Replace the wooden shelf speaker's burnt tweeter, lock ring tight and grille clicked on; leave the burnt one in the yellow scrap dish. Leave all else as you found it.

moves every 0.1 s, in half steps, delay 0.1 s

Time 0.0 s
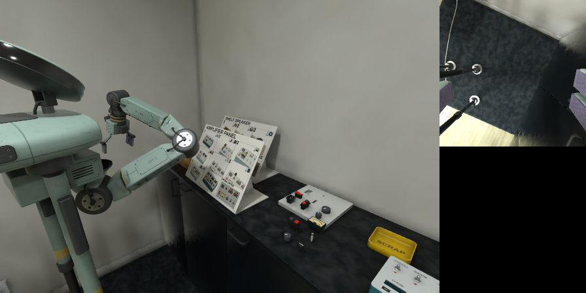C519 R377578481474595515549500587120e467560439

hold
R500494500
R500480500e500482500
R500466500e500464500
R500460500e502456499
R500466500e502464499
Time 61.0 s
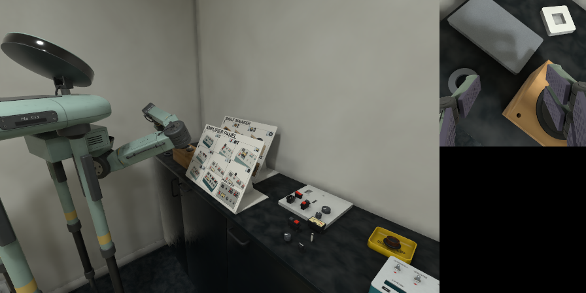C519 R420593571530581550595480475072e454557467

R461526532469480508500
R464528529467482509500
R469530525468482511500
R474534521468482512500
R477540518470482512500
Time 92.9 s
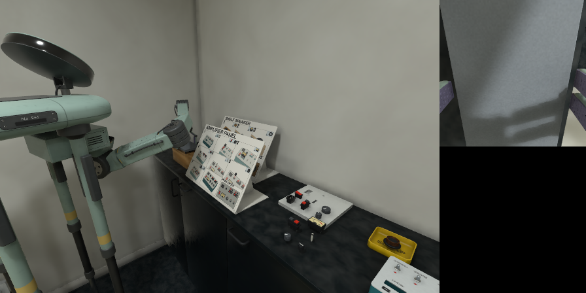C519 R446600550500600500419500442120e454557461

hold
hold
Re507520506
Re513542512
Re515556518
Re514560520
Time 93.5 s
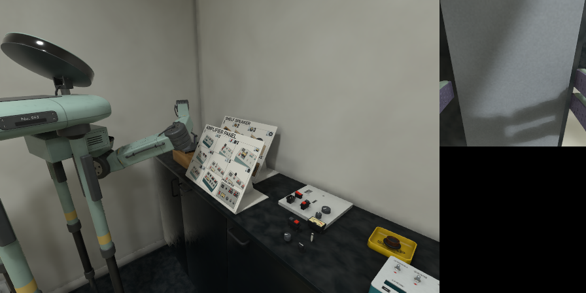C519 R446600550500600501419501441120e455561462

Re511558523
R500488500
R499468498503500497500
R493450494509500490500
R489450487518500485500
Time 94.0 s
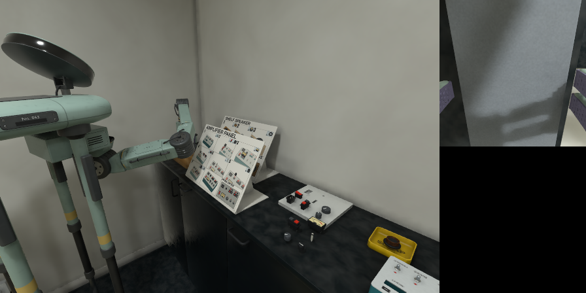C519 R446597550501600502419502441120e457570466

R484456481524500480500
R480460476527500476500
R477466475527500476500
R478470476525500477500
R480472476526500479500
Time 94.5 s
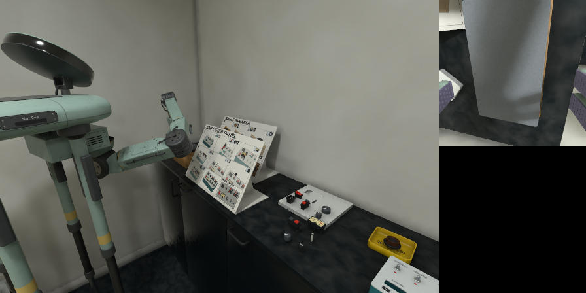C519 R441585544522594525422532446120e456565451

R479472474526500479500
R478470472525500477500
R476468473525498477500
R477468475524498480500
R479468480519498484500e511540506
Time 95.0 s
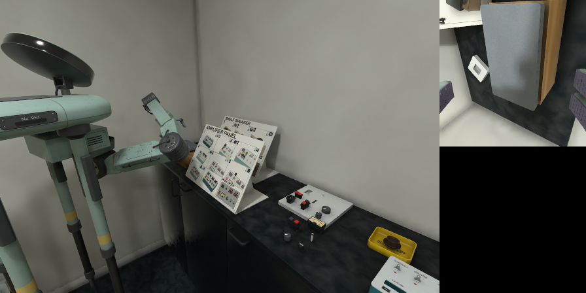C519 R436577538539581545431558456120e454565440

R485472484515500488500e532590571
R495488493509502494500e524576577
R499500498
hold
hold
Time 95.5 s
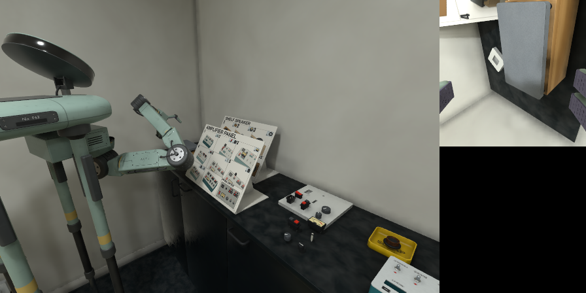C519 R432572534546571554437569463120e458578448

hold
hold
hold
R501502502
hold
hold
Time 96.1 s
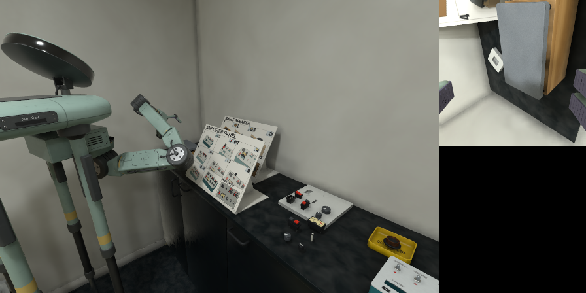C519 R432572534546571554437568463120e458578448

hold
hold
hold
hold
hold
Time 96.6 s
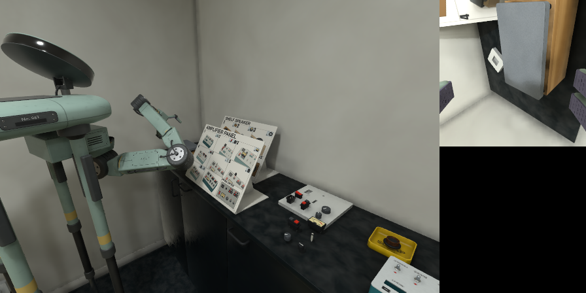C519 R432572534546571554437568463120e458578448

hold
hold
hold
hold
hold
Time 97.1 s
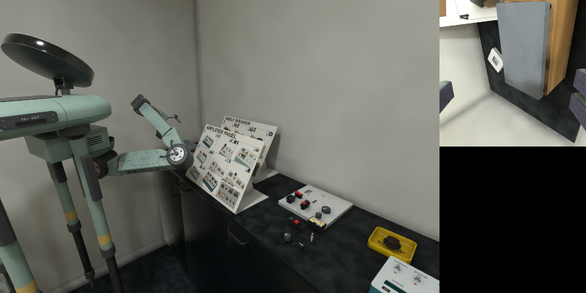C519 R432572534546571554437568463120e458578448

done
